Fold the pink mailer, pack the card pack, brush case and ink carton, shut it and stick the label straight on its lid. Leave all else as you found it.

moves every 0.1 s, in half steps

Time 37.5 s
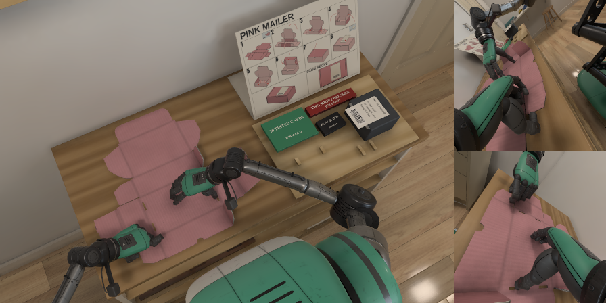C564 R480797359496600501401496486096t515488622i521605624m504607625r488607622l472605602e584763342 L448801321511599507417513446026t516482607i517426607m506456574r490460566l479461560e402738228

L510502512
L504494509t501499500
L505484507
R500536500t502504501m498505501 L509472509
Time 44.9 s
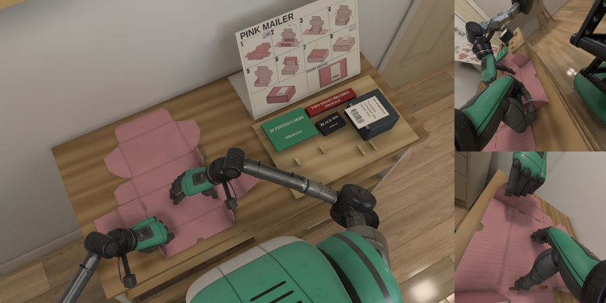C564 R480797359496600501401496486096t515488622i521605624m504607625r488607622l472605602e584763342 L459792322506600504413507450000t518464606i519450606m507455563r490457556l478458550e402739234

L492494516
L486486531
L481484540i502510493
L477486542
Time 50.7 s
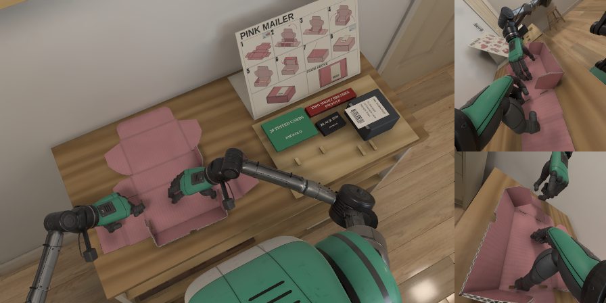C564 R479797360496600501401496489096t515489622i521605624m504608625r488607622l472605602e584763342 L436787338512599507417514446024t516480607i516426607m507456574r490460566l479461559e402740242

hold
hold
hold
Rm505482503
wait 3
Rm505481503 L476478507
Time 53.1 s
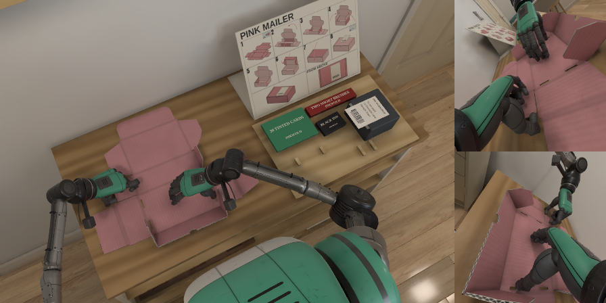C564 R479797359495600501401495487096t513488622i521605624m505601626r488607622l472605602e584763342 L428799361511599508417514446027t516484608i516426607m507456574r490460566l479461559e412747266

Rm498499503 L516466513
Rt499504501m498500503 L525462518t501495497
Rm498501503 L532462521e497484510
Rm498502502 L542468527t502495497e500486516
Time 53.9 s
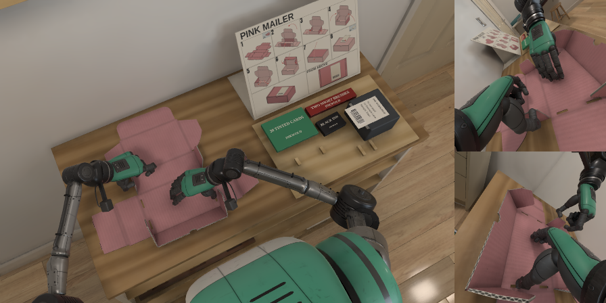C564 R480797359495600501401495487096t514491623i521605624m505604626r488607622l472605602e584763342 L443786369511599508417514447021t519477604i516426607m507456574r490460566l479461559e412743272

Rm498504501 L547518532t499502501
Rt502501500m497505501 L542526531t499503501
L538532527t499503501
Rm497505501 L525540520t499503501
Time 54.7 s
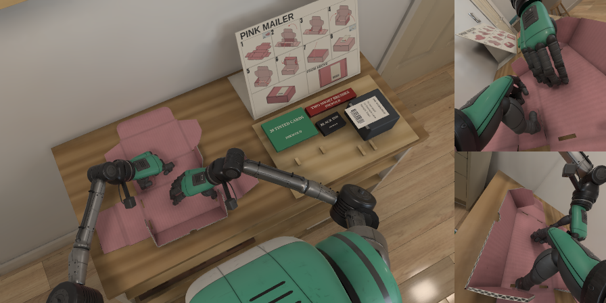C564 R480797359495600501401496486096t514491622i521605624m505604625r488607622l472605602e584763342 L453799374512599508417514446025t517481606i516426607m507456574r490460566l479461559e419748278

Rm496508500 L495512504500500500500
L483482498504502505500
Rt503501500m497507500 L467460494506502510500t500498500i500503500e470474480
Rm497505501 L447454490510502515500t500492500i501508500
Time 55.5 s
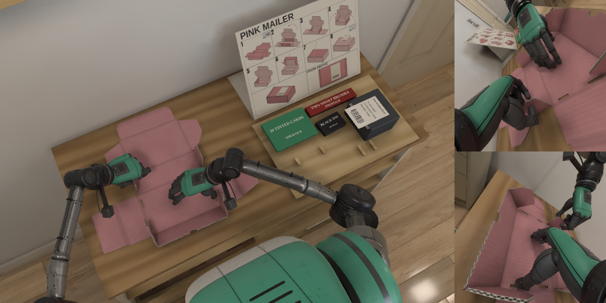C564 R479797359496600501401496486096t515491622i521605624m503610625r488607622l472605602e584763342 L435791370498598519413508451006t518469607i518438608m507456574r490460566l479461559e412744270

Rm499499501 Lt499504499i500504499m500500499
Rm499499501 Lt500499497i501509496m500500497r500500497l500499498
Rm499498501 Lt500496497i502511496l501500497
Lt500497501i500502501m500500501r500500501l500500501
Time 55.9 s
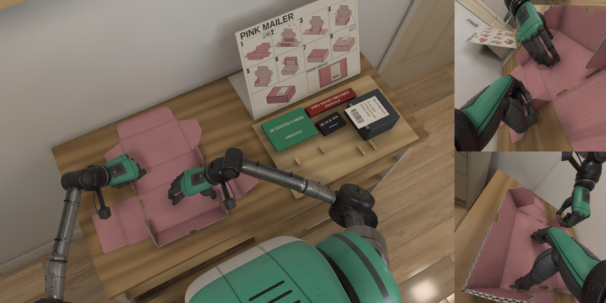C564 R479797359496600501401497486096t515490623i521605624m503609625r488607622l472605602e584763342 L434791370497598519413507451000t517467604i520447605m507456572r490460563l479461557e411744269

Rm499497502 Lt500498502i500501503
Rm500497502 Lt500497502i500502503l500500502
Rm500496502 Lt500496500
Lt500499499i500501499
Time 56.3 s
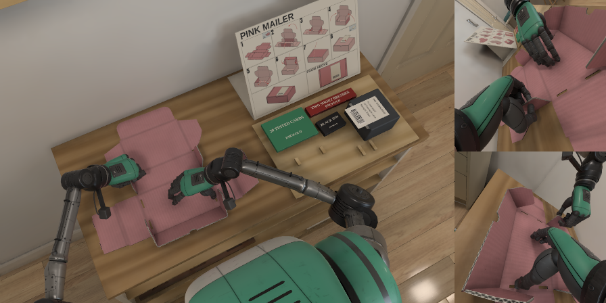C564 R479797359496600501401497486096t516490623i521605624m504609625r488607622l472605602e583763342 L435791370497598519413507451000t517465607i519448608m507456574r490460566l479461560e411744269

Rm500495502 Lt501494496i501504496m500500498r500500498l500500498
Lt502490494i502508494m500500497r500500497l501500497
Rm500494502 Lt502488493i502509494
Rm500494503 Lt502487493i502510494m500500497r500500497l501499497
Rm500493503 Lm500500497r500500497
Lm500500497l500500498
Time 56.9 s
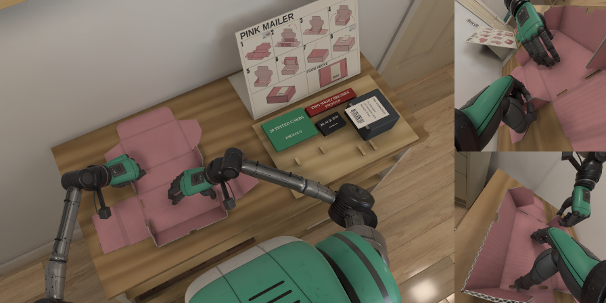C564 R479797359497600501401497486096t516490623i521605624m504609625r488607622l472605602e583763342 L435791370497598519413507451000t518463606i520449606m507456569r490460562l479460555e411744269

Rt502502500m500492503 Lm500500497r500500497l500500498
hold
Rt501503501m500491503 Li502511493m500500497r500499497l500499498
hold
Rm500490503 Lm500500497l500499498
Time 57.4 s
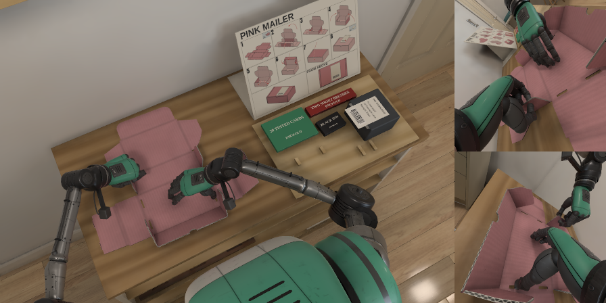C564 R479797359496600501401496487096t516489622i521605624m504609625r488607622l472605602e583763342 L435791370497598519413507451000t518463606i520449607m507456565r490459558l479460553e411744269

Lm500499498r499499498
Rm500490503
hold
Rm500489503 Lm500500499r500498499l500499500
Rt501503500
Rm500488503
hold
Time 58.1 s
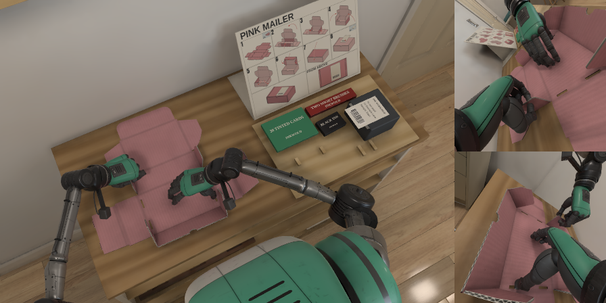C564 R479797359496600501401496487096t516489622i521605624m504609625r488607622l472605602e583763342 L435791370497598519413507451000t518463606i520449607m507455562r490457556l478458551e411744269

hold
Rt501503501m500487503
hold
Rm500486503
hold
hold
Rm500486504
Rm500485504
hold
hold
Rm501484503
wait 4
Rm500483502 L500496500507504504500
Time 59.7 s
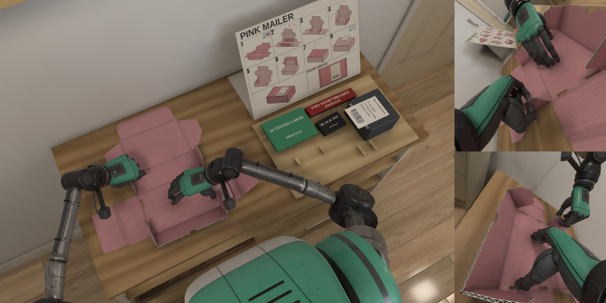C564 R479797359496600501401496487096t516489622i521605624m504608625r488607622l472605602e584763342 L435791370497598519413507451000t518463606i520449607m507455562r490457556l478458551e411744269

L503486495515508510500
L508482484522506514500
Rt500504501 L513482475523502512500
Rm500483503 L518486466524498510500
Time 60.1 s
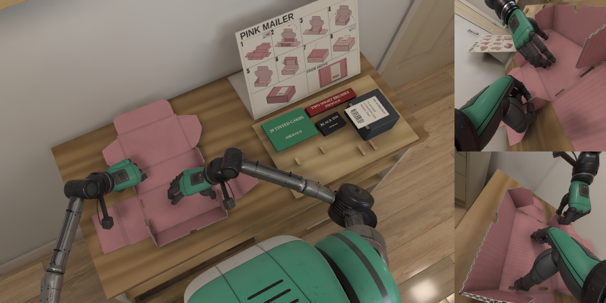C564 R478797359496600501401496486096t516488622i521605624m504607625r488607622l472605602e583763342 L436789367491594532411506455000t518463606i519449608m507455562r490457556l478458551e408744261

Rm500483503 L520492463522498510500t501487493i503513490
Rt500504501 L521498461521498511500e482492436
L521508461521500511500e486490441
Rm498483503 L520516463521500511500
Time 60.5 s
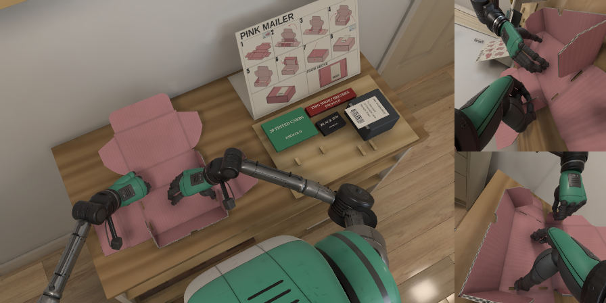C564 R478797359496600501401496486096t515488622i521605624m506607625r488607622l472605602e583763342 L439788360483587547411507455000t517462607i519449608m507455562r490457556l478458551e404743248

L520524463519498510500
Rm498482503 L518534466516498508500
L515538472511500506500
L509532482
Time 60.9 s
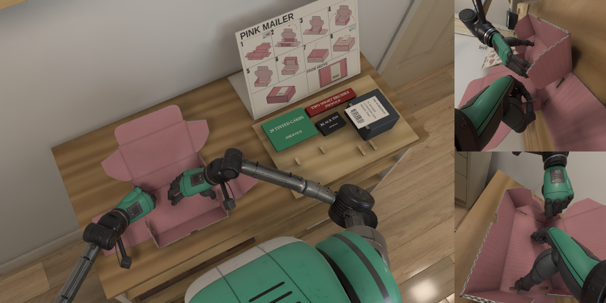C564 R479797359496600501401496486096t514488622i521605624m504607625r488607622l472605602e583763342 L442791354477578558411507455000t515462606i519449608m507455562r490457556l478458551e404743239

Rt501505501 L503524495
L493504512490500497500
Rm499481503 L487486529483500493500t504490495i503511493
R509540505t502504501 L478478545475500487500t501496499i501504498
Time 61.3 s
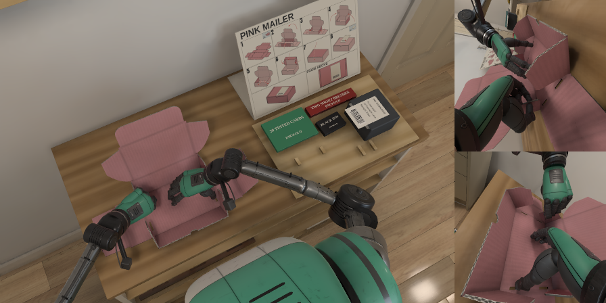C564 R479797359496600501401496486096t514488622i521605624m504608625r488607622l472605602e583763342 L442791355478581555411507455000t515463607i519449608m507455562r490457556l478458551e404743241

L476478549474502486500t500501500i500499500m500499499
L484482534481502490500t500501500
L494480515t500502499i500498500
Rm498481503 L500460504t500502499i500497500
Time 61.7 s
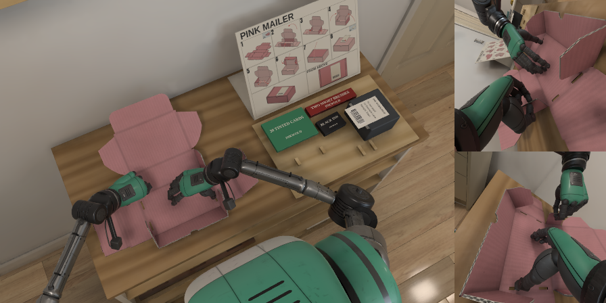C564 R478797359496600501401496486096t515488622i521605624m505607625r488607622l472605602e583763342 L439786360485588544411507455000t515465607i519448608m507454561r490457556l478458551e404742250

Rm498480503 L497438501498498499500t501505500i499492500m500501503r500501502l500501501
L486436497491490491500t501510501i498487500m500501505r500502504l501502503
Rt502505501 L474450489484482483500t501514500i498484500m500503508r500504505l501502506
L465458486480478478500t500513501i498486500m500502507r500501506l500500504
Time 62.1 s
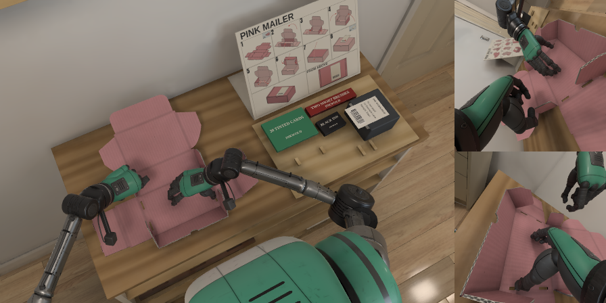C564 R479797359496600501401496486096t515488622i521605624m504607625r488607622l472605602e583763342 L437774358487591539415510449014t515474607i518434608m507456566r490459559l478460554e403738249

L463460485480478478500t501507501m499501507r500500504l500500502
L465460486480478478500t500502500r500499503l500500502
L467464485482478479500t501500499m500499503r500500502
L479478493487486486500r500500502
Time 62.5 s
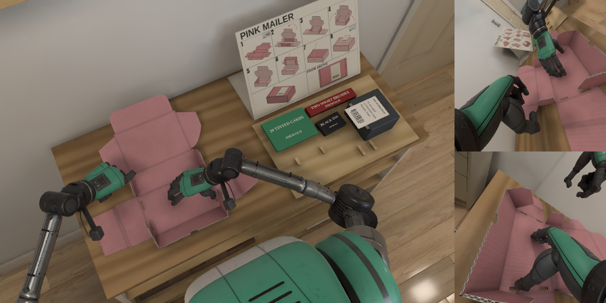C564 R479797359496600501401496486096t515488622i521605624m504607625r488607622l472605602e583763342 L430766354496597525425514435025t516481607i516426608m506457573r490459564l478460558e401735247

L491492500494494494500l500500501
Rm498479503 Lr500500501
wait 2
Rt503505501 Ll501501501
hold
L498506508
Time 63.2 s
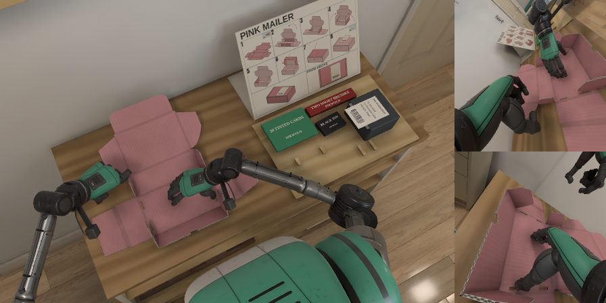C564 R479797359496600501401496485096t515488622i521605624m504607625r488607622l472605602e583763342 L430765353498597522427514433025t517481606i516426608m507456574r490459566l478461559e401734247

hold
Rm498478503
hold
hold
hold
hold
hold
hold
hold
Rm498478503
hold
Rm498477503
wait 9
Rm499477503
hold
hold
hold
hold
Rt503505501
hold
hold
hold
hold
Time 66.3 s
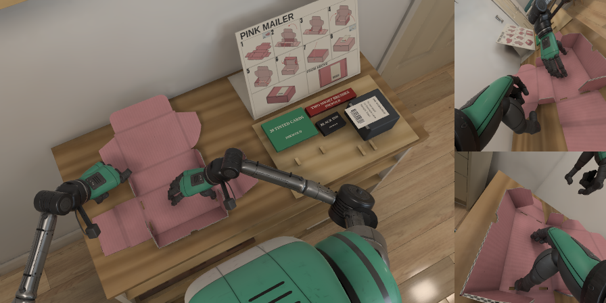C564 R478797359495600501401495485096t515488622i521605624m504607625r488607622l472605602e583763342 L430765354498597522427514433025t517481606i516426608m507456574r490459566l479461560e401734247

L509524525503512506500e504504522
L522546548506526514500
Rm498476502 L529560561508534518500
L526562557508532518500
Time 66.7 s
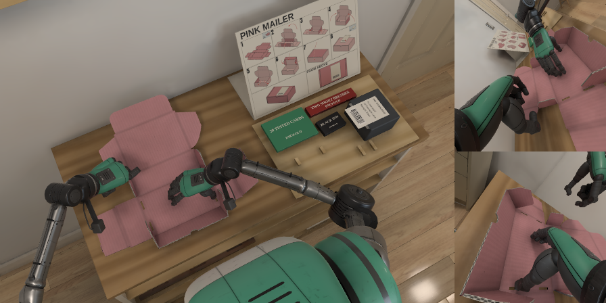C564 R478797359495600501401495485096t515488622i521605624m504607625r488607622l472605602e584763342 L433772361494596527418510444025t517481606i516426608m507456574r490459566l479461560e403737255

L517562541507520513500
L507562522503508506500
L500560509501502503500
L500556504
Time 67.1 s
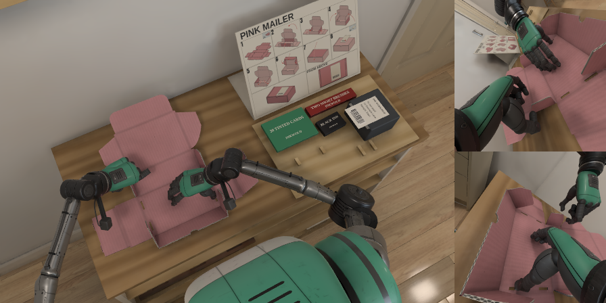C564 R478797359495600501401495485096t515488622i521605624m504606625r488607622l472605602e583763342 L436784365491595531412507453025t517481606i516426608m507456574r490459566l479461560e407742260

L498538504
hold
hold
Lt500498500i500503500
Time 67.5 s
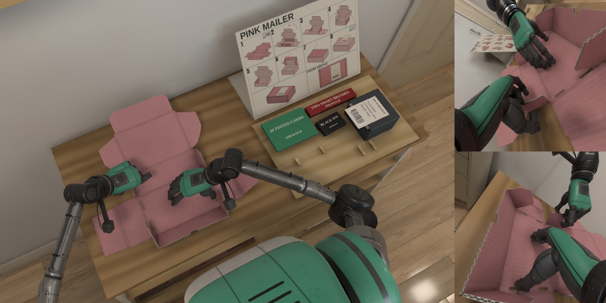C564 R478797359495600501401495485096t515488622i521605624m504606625r488607622l472605602e583763342 L436788365491595531412507453025t517481606i516426608m507456574r490459566l479461560e407743260

Rm499477502 Lt500495500i501505500
Li501505500
Lt500497500i501505500
Lt500497500i500505500
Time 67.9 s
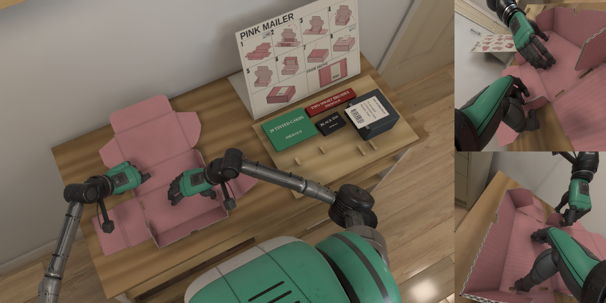C564 R478797359495600501401495485096t515488622i521605624m504607625r488607622l472605602e583763342 L436788365491595531412507453017t517476606i517432608m507456574r490459566l479461560e407743260

Li500505500
Lt501497500i501505500
Lt501497500i501505500
Lt501497500i501505500
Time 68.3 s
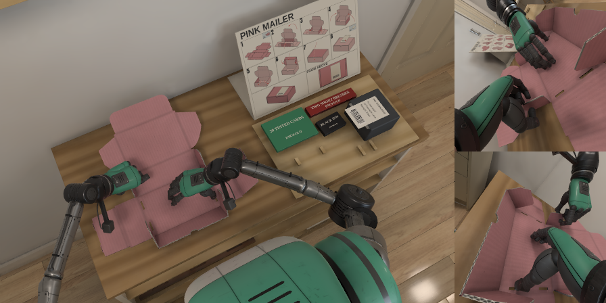C564 R478797359495600501401495485096t515488622i521605624m504607625r488607622l472605602e583763342 L436788365491595531412507453011t517473607i518438608m507456574r490459566l479461560e407743260

Lt500496500i500505500
Lt500496500i500505500
Lt500496500i501505500
Lt500496500i501505500
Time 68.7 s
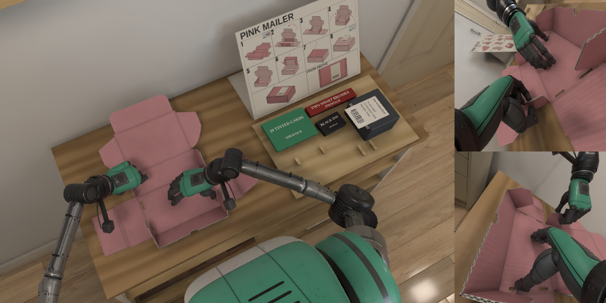C564 R478797359495600501401495485096t515488622i521605624m504607625r488607622l472605602e583763342 L436788365491595531412507453003t518468607i519444608m507456574r490459566l479461560e407743260

Lt500496500i501505500
Lt500496500
Lt500500499i500501499
L501502503500500500500t500496497i500504497m500500498r500500499l500500498
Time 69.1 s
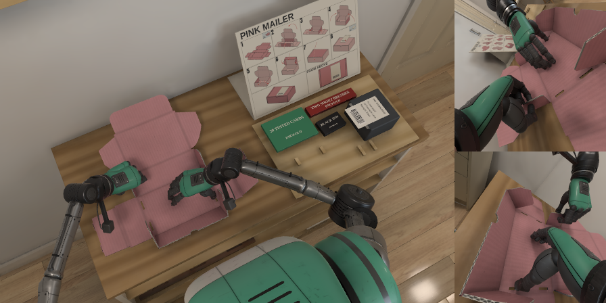C564 R478797359495600501401495485096t515488622i521605624m504606625r488607622l472605602e583763342 L436788365491595531412507453000t517465607i520449608m507456574r490459566l479461560e407743260

L507502488509500505500t501491494i501508494m500500497r500500497
L514502474518498509500t501490494i502508494m500500497l501500497
L518504462523498512500t501493496i501506496m500500497r500500497
L522512459523498512500t501492496i500507496m500500497r500500497l501499497e483492434
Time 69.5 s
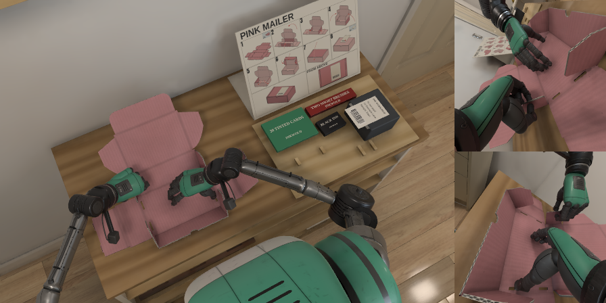C564 R478797359495600501401495485096t515488622i521605624m504607625r488607622l472605602e583763342 L438788361485590540412507453000t517464606i520450607m507456571r490459563l479461557e405743251

L521520461523498512500t502491495i502508495m500500497
L520526463523498512500t502490494i502510493m500500497r500500497l500500498
Rm498477501 L515534467519500510500m500500497l500500498
L513538471513500509500t502487494i503512493m500500497r500499497l500500498
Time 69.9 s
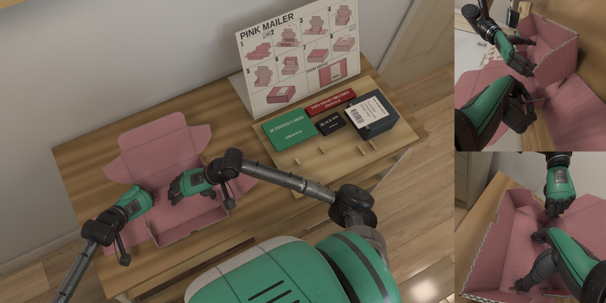C564 R478797359495600501401495485096t515488622i521605624m504607625r488607622l472605602e583763342 L442791354478581554412508453000t517464605i519450607m507455567r490460559l479460554e403743240

L508530481m500500497l500499498
Lm500500497r500499498
Rm499481502 L490496515493500496500
Rm499483503 L482480529486500492500t502491495i502510493
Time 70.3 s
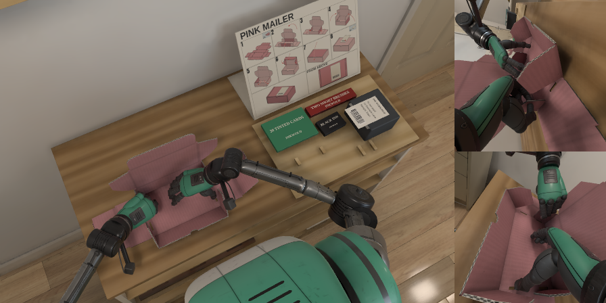C564 R479797359496600501401496486096t515488622i521605624m503600624r488607622l472605602e583763342 L443793352477580556412507453000t517463606i519449608m507455563r490459557l479459552e403743238

Rm500486503 L474472545477500488500t501497498i501504498m500500501
Rm500488503 L475476548474500486500t501501500i500499500r500500501
Rt503504501m500491504 L481482535481500490500t501501500
Rm500493504 L493482517t500502500i499498500
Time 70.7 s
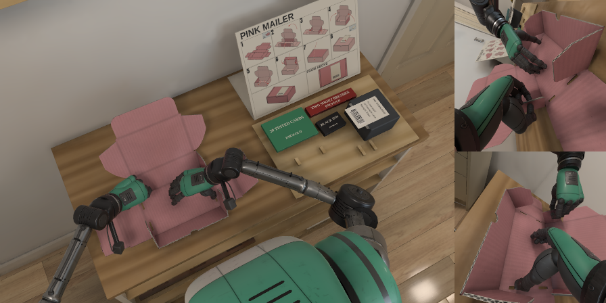C564 R479797359495600501401495486096t516489622i521605624m504597625r488607622l472605602e584763342 L439788359483588544412507453000t517464606i519448608m507455564r491459558l479459552e404742248

Rm499495504 L498460504t500503500i499498500
Rm499497504 L499438502t500506500i499493500m500500502r500500501l500501501
Rm499499504 L497452505t500510501i498486500m500502504r500500503l501502503
Rm499500503 Lt500513501i498483499m500502505r500500504l500501505
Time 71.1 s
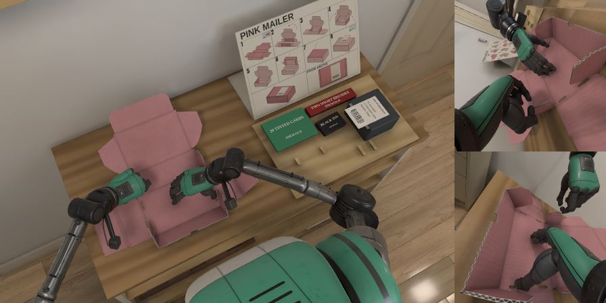C564 R479797359495600501401495486096t516489622i521605624m504598626r488607622l472605602e584763342 L439779359483589543412507453005t517469606i518443608m507456565r491459558l479460552e403739249

Rm499502503 Lt498512501i498485500m499500506r499501503
Rm498503502 L495504504t500506500i499491500m499499506r499500502l500500502
Rm498505502 Lt500501500r500500502l500500502
Rm498506502 Lr500500502
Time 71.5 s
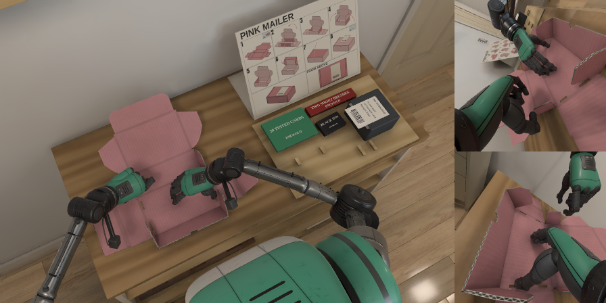C564 R479797359494600501401495486096t516490622i521605624m504599626r488607622l472605602e584763342 L439778359483589543412507453025t516481607i516426608m506456574r490459563l478461558e403739249

Rm498508502 Lr500500502
Rm498509501 L495504504r500500502l501500502
Rm498510501
Rm498511500
R502540501m497513500 Lr500501501
Rm497514499
Rm497515499
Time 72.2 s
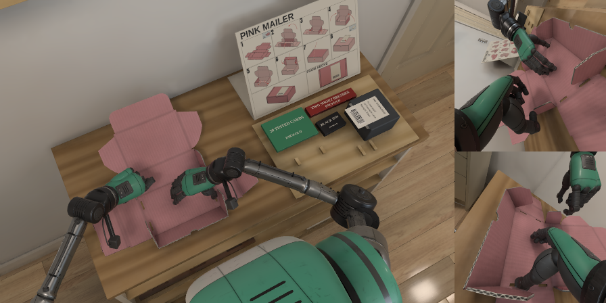C564 R480797359495600501401495486096t516492623i521605624m504602626r488607622l472605602e584763342 L439778359483589543412507453025t516481607i516426608m506456574r490460566l479461560e403739249

Rm497515499
Rm498513499 L495504504
Rm498509499
Rm499505499 L495502504
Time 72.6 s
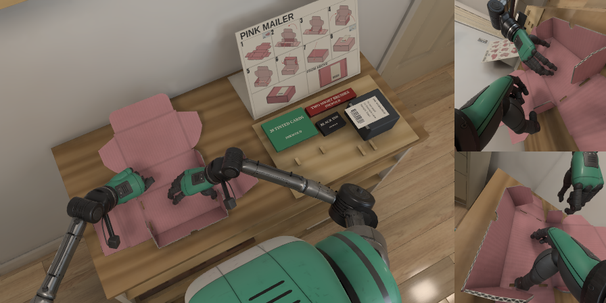C564 R479798359497600501401497487096t517491622i521605624m502615624r488607622l472605602e584763342 L439778359483589543412507453025t516481607i516426608m506456574r490460566l479461560e403739249

Rm499500500 L486490497493494492500
R503536499m500497501 L474474489486484484500
Rm501494502 L466462484483478477500
R504536497t501502501m501492503 L464460483481476476500
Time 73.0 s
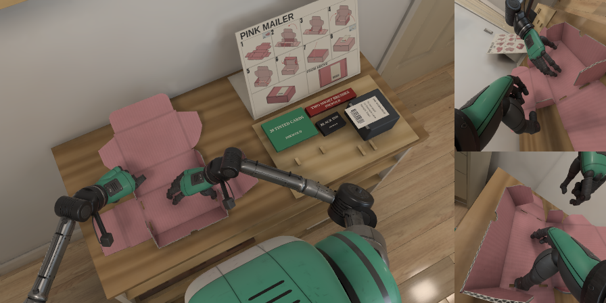C564 R479798359498600501401498487096t517491622i521605624m502617623r488607622l472605602e583763343 L434772355490594534419512442025t516481607i516426608m506456574r490460566l479461560e402737247

Rm501490503 L464460483481478476500
R505538498m501488503 L466462484480478478500
Rm502486504 L476474490485484485500
Rm502485504
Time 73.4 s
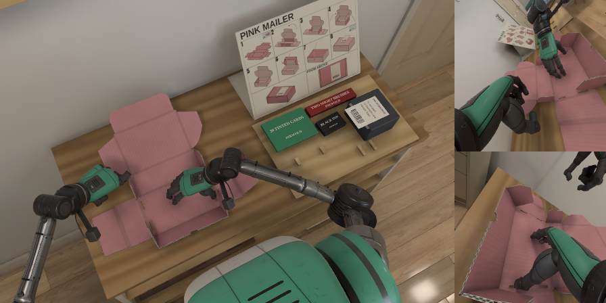C564 R479798359498600501401498487096t516489622i521605624m502616623r488607622l472605602e583763342 L429765352498597522429514431025t516481607i516426608m506456574r490460566l479461560e400734245

Ri500499500m502483504
Ri500498501m503481504 L498502504
Ri500496501m503480504 L498502504
Ri499495502m503478504
Ri499495501m503477504
Ri499495501m503476503 L502502505e498494499
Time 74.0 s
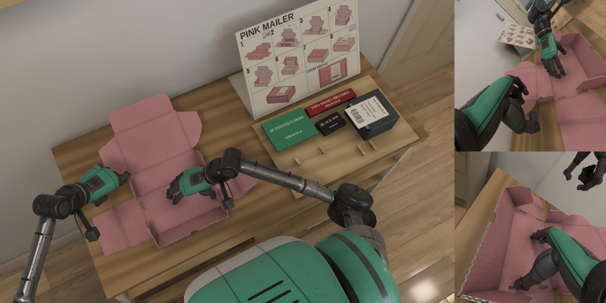C564 R479798359497600501401497487096t517488622i521602625m503613624r488607622l472605602e583763342 L429765352498598522429514431025t516481607i516426608m506456574r490460566l479461560e400733245

Rt501504501i499495501m503476503
Ri500495501m503476503 L500502504
Rt500504501i500494502m502477503
Ri500494502m502478503
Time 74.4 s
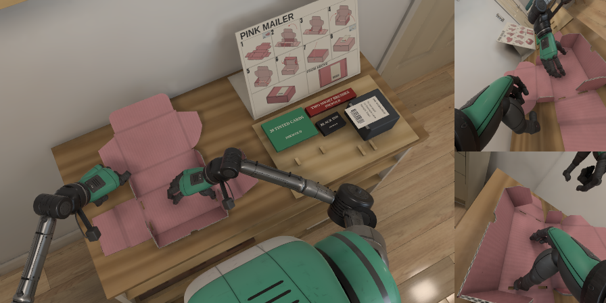C564 R478797359496600501401496487096t517488622i521600626m504607624r488607622l472605602e583763342 L429765352498598522429514431025t516481607i516426608m506456574r490460566l479461560e400733245

hold
Ri500495501
Ri500496500m501483503
Ri500498500m501485503
